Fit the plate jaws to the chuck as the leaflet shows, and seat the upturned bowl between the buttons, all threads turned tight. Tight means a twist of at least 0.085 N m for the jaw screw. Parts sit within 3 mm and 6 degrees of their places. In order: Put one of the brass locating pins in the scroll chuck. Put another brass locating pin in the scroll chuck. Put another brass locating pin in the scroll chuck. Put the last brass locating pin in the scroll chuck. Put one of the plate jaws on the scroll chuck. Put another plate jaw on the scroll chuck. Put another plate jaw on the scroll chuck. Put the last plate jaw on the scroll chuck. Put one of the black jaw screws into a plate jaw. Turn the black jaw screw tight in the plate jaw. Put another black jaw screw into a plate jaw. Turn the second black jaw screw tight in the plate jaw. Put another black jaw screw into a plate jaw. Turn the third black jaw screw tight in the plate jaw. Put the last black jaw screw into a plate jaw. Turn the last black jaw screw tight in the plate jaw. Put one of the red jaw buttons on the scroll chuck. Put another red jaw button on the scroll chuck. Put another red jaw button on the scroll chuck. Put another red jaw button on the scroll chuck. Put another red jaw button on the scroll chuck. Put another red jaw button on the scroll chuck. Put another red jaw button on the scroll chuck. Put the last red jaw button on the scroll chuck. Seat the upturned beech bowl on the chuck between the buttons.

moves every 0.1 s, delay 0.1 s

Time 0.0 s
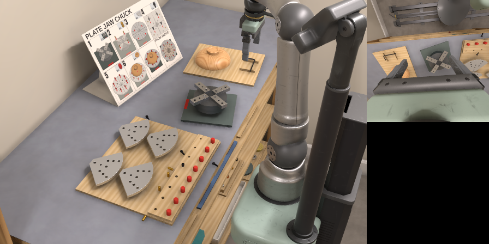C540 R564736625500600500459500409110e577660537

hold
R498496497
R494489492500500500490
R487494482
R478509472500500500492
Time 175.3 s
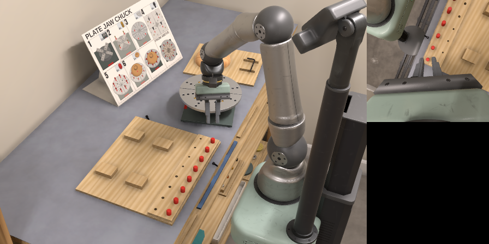C540 R530774569507591459402500482016e563661536

R503501473495470498500
R503501474495470497500
R503502474495470497500
R502508474496471497500
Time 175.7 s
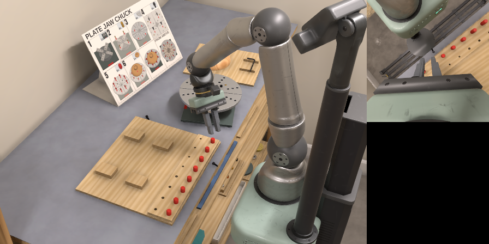C540 R531774559527588460417500444017e561661534

R503517475497473497500
R502531483498481497500
R501542492499491498500
R500538498499497500500
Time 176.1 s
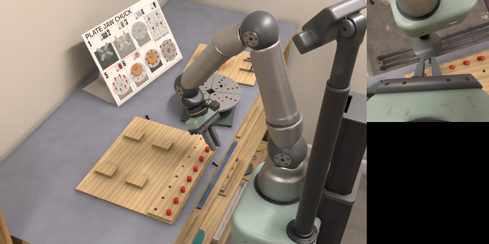C540 R532787550544584469441501419017e549665535

R500526499
R500513500
hold
hold
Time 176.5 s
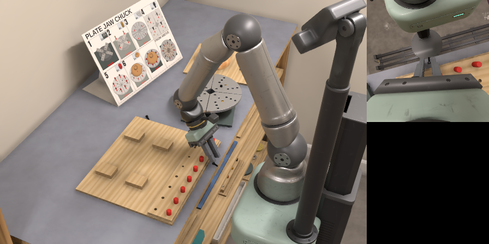C540 R532794550544584469442500419017e543668538

hold
hold
R500506499
R500512498
R500513499
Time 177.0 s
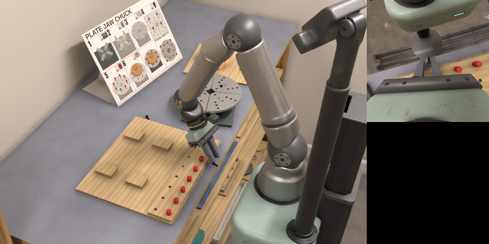C540 R532795550543585469442500419017e543668538

R500510500
R500506500
R500502500
R500501500500500500483
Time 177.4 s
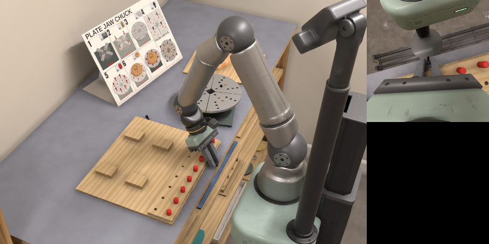C540 R532799549543584469442500419017e539670540

hold
hold
hold
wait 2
R500489501501502501500
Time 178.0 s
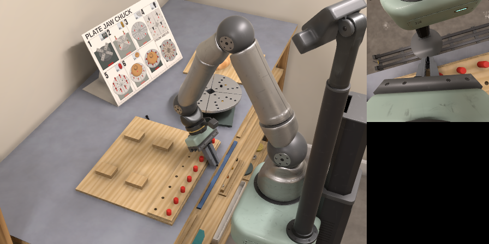C540 R532799549544584468442500419009e539670540

R501478504502506502500
R502475512505514506500
R501478521508523509500
R502483524511527509500
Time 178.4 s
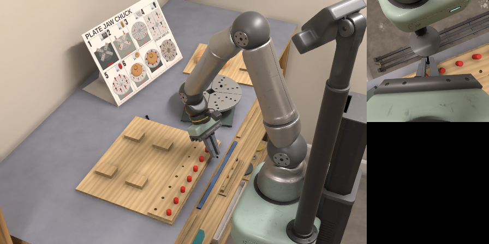C540 R532791553533589468429500429009e549665537

R502487524513528508500
R502489524513528507500
R502489524514528506500
R501490524515527504500
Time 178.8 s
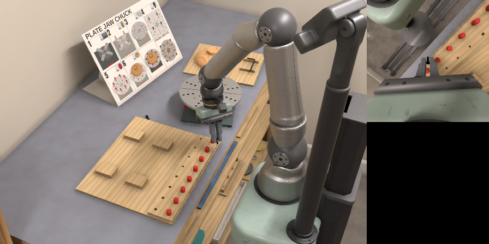C540 R533785564509597477406500466009e564660533

R502490524515527503500
R502489524515527502500
R502489524515528500500
R501490524515528497500
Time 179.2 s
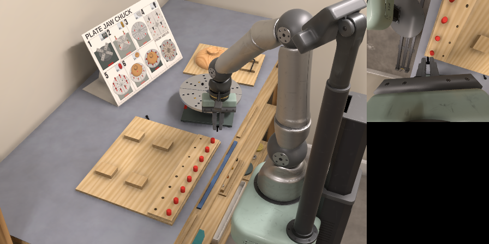C540 R534780576500600500401500513009e577658526

R501490524515528496500
R501489524515528495500
R502489525514528493500
R501490525513528491500
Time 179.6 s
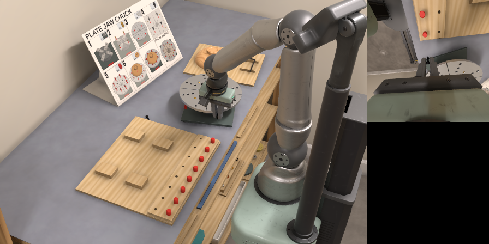C540 R535775587513597520415501553009e575658526

R501490524513528490500
R502489524512528490500
R502489524510528489500
R502490524508528487500
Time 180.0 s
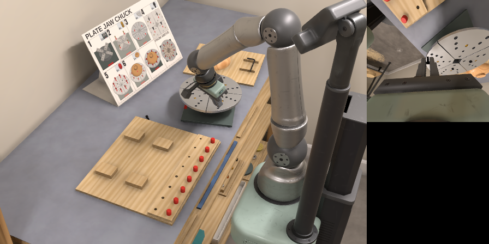C540 R536770597538589525445500583009e563660532

R502490524507528486500
R502490524506528485500
R502492524504527485500
R502502524502526485500
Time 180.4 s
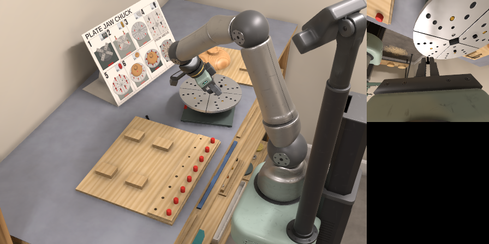C540 R537766608564576510484500599009e543669543

R502513521501524487500
R501520513500515492500
R501521504500506497500
R501514500
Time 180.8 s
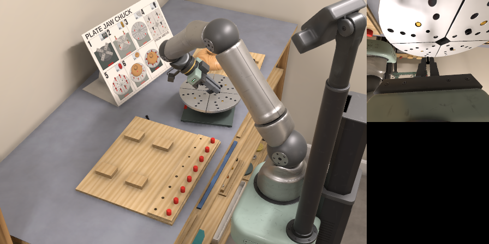C540 R537772614574567493509501600009e531679553

hold
hold
hold
hold
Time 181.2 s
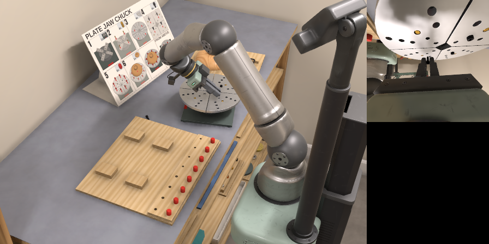C540 R537774614574567493509500600009e529681555

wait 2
R498503500500500501500
R497506500500500502500
R498507500500500502500
R500506500
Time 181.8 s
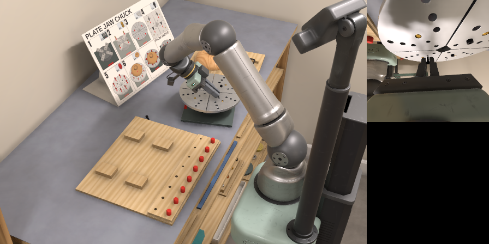C540 R536776614573568493509500600009e529681555

hold
R500503500
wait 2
R500497500
R500492500
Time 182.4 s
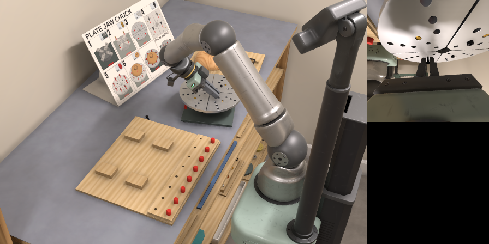C540 R536776614573568493509500600009e529682555

R500492500
R500497500
hold
hold
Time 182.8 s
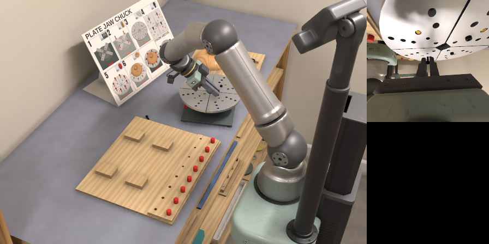C540 R536774614572569493509500600009e530680554

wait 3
R501504500
R502507499
R501508500
R500506500
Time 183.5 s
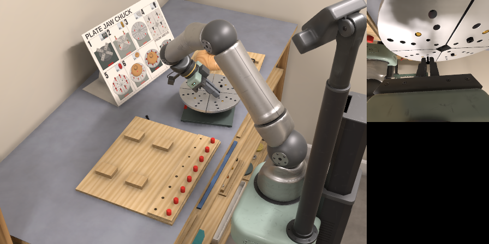C540 R537776614572569493509500600009e530681555

R500504500
hold
hold
R500500500500500500510
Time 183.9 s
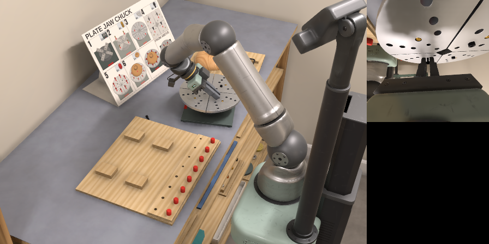C540 R537777614572569493509500600009e529682555

hold
hold
hold
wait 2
R500500500500489503500
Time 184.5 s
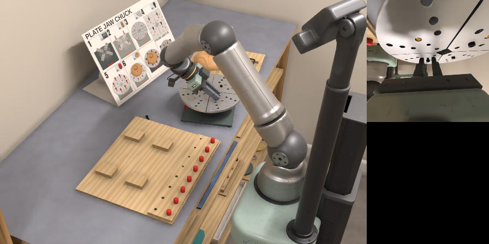C540 R537777614572569493509500600019e529682555

R500500500500478505500
R501500499499467508500
R501500501498459509500
R501500500496455510500
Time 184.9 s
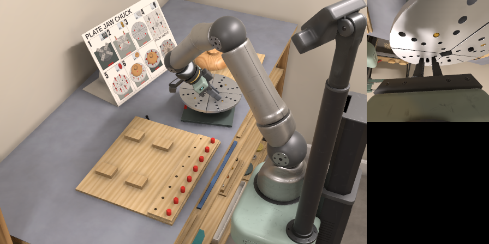C540 R538777614560576524462500593019e539671545

R499501500494454509500
R500500500493455508500
R500500499492456506500
R500500500492460504500
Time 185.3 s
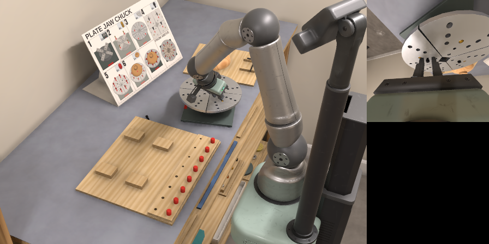C540 R537778614529585545416500554019e555663538

R500500500492464503500
R500500500493467502500
R501500501494471500500
R500500501495474499500
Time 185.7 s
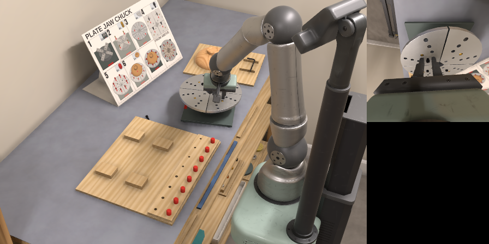C540 R537778614501590543400500503019e568660534

R499500500495475499500e513500505
R500500500495474499500
R501500500494471498500
R500501500495471498500
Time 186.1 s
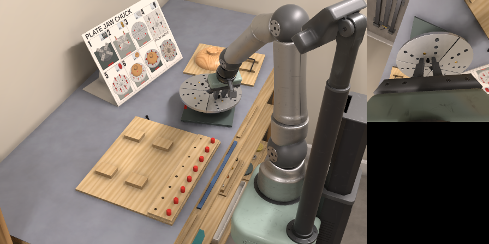C540 R538778614488593534406501466019e573660536

R500501499495469497500e508502512
R500501500495462496500
R501501500495457495500
R500500500496455494500
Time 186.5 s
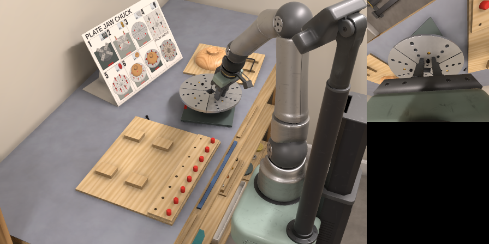C540 R538778614479596518436500423019e576660541

R501500500497454494500
R501501500498453494500
R500501500500454494500
R500501500501454494500
